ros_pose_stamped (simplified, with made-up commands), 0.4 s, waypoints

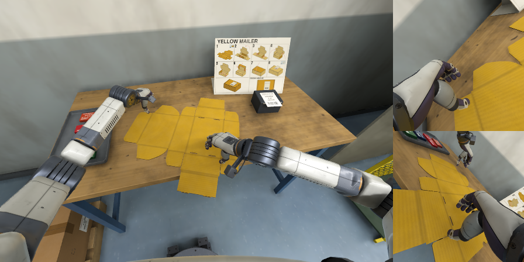R 467 -86 59, 19 15 -97, 76 60 24, 60, tips 15 9 125, 21 84 126, 4 84 125, -12 85 122, -27 83 111. L 769 217 60, 25 -4 -97, -95 16 -25, 60, tips 16 -9 124, 21 -84 126, 4 -84 125, -12 -85 122, -27 -84 111. Base. Head -2 49. Camera 127 -3 581, 66 -2 -75, -3 -100 0
right_pose: {position: {x: 0.4671, y: -0.0863, z: 0.0588}, orientation: {x: 0.430, y: 0.894, z: 0.111, w: 0.052}}
right_gripper: {position: 0.0600}
right_thumb: {thumb_x: 0.0155, thumb_y: 0.0094, thumb_z: 0.1249}
right_index: {index_x: 0.0210, index_y: 0.0844, index_z: 0.1257}
right_middle: {middle_x: 0.0041, middle_y: 0.0844, middle_z: 0.1254}
right_ring: {ring_x: -0.0124, ring_y: 0.0853, ring_z: 0.1218}
right_little: {little_x: -0.0266, little_y: 0.0835, little_z: 0.1107}
left_pose: {position: {x: 0.7694, y: 0.2168, z: 0.0596}, orientation: {x: -0.640, y: 0.758, z: -0.095, w: 0.084}}
left_gripper: {position: 0.0599}
left_thumb: {thumb_x: 0.0161, thumb_y: -0.0092, thumb_z: 0.1244}
left_index: {index_x: 0.0210, index_y: -0.0840, index_z: 0.1257}
left_middle: {middle_x: 0.0041, middle_y: -0.0841, middle_z: 0.1254}
left_ring: {ring_x: -0.0124, ring_y: -0.0849, ring_z: 0.1217}
left_little: {little_x: -0.0267, little_y: -0.0839, little_z: 0.1106}
base: {forward: 0.0000, left: 0.0000, turn_left: 0.000}
head: {pan: -0.033, tilt: 0.850}

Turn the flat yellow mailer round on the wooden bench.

right_pose: {position: {x: 0.5619, y: -0.1125, z: 0.0589}, orientation: {x: 0.496, y: 0.860, z: 0.106, w: 0.058}}
right_gripper: {position: 0.0599}
right_thumb: {thumb_x: 0.0150, thumb_y: 0.0093, thumb_z: 0.1248}
right_index: {index_x: 0.0210, index_y: 0.0849, index_z: 0.1257}
right_middle: {middle_x: 0.0040, middle_y: 0.0834, middle_z: 0.1254}
right_ring: {ring_x: -0.0125, ring_y: 0.0851, ring_z: 0.1217}
right_little: {little_x: -0.0279, little_y: 0.0868, little_z: 0.1096}
left_pose: {position: {x: 0.6723, y: 0.2417, z: 0.0538}, orientation: {x: -0.647, y: 0.753, z: -0.093, w: 0.080}}
left_gripper: {position: 0.0601}
left_thumb: {thumb_x: 0.0155, thumb_y: -0.0087, thumb_z: 0.1244}
left_index: {index_x: 0.0209, index_y: -0.0842, index_z: 0.1257}
left_middle: {middle_x: 0.0041, middle_y: -0.0840, middle_z: 0.1254}
left_ring: {ring_x: -0.0124, ring_y: -0.0847, ring_z: 0.1217}
left_little: {little_x: -0.0279, little_y: -0.0868, little_z: 0.1096}
